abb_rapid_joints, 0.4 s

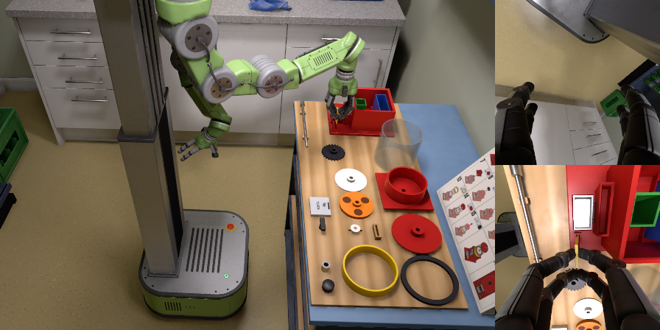R joints -33 20 42 36 40 -120 74, 525 93 954, 1 0 -100, 100 0 1, 0, tips 18 -8 146, 18 7 147, -18 5 146, -18 -6 145. L joints -3 -33 23 37 147 66 -152, -3 258 591, -44 24 -87, -80 -55 25, 126, tips 18 74 147, 18 -74 147, -18 -74 147, -18 74 147. Torso joints 823. Base. Camera 256 -1187 1939, -2 71 -70, 100 4 1
T_ROB_R: MoveAbsJ [-33.2,19.7,42.0,35.7,40.5,-119.9,74.1], vmax, fine, tool0;
T_ROB_R: g_MoveTo 0.0;
T_ROB_R: Set_thumb [18.2,-8.0,146.4];
T_ROB_R: Set_index [18.4,6.7,146.5];
T_ROB_R: Set_middle [-18.4,4.7,146.0];
T_ROB_R: Set_ring [-18.4,-6.1,145.4];
T_ROB_L: MoveAbsJ [-2.6,-32.9,23.3,37.2,146.7,65.5,-152.3], vmax, fine, tool0;
T_ROB_L: g_MoveTo 126.1;
T_ROB_L: Set_thumb [18.4,74.0,146.6];
T_ROB_L: Set_index [18.4,-74.1,146.5];
T_ROB_L: Set_middle [-18.4,-74.1,146.5];
T_ROB_L: Set_ring [-18.4,74.1,146.5];
Set_torso [822.7];
Set_base [0.0,0.0,0.0];

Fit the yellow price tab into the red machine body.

T_ROB_R: MoveAbsJ [-33.1,19.6,41.3,35.9,39.9,-118.8,73.4], vmax, fine, tool0;
T_ROB_R: Set_thumb [18.2,3.6,141.0];
T_ROB_R: Set_index [18.4,-10.1,138.2];
T_ROB_R: Set_middle [-18.4,-10.9,138.0];
T_ROB_R: Set_ring [-18.4,8.0,138.0];
Set_base [-0.1,-0.2,0.0];
